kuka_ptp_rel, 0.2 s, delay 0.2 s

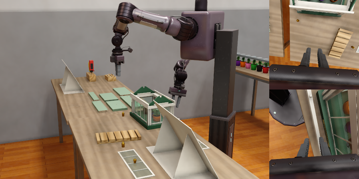R joints 43 48 -103 118 -35 -45 -1, 241 -88 88, 10 21 -97, 71 67 22, 27. L joints 113 37 -123 98 -69 15 23, 504 198 332, 0 0 -100, -81 59 0, 19. Torso joints 921. Base. Camera -582 1760 732, 51 -82 -26, -85 -52 -1

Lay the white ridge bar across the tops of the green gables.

R: PTP_REL {A1 0.38, A2 -2.70, A3 -1.63, A4 -2.67, A5 1.22, A6 -0.36, A7 -0.95}
L: PTP_REL {A1 -0.09, A2 -0.03, A3 -0.03, A4 -0.03, A5 0.08, A6 -0.07, A7 0.01}
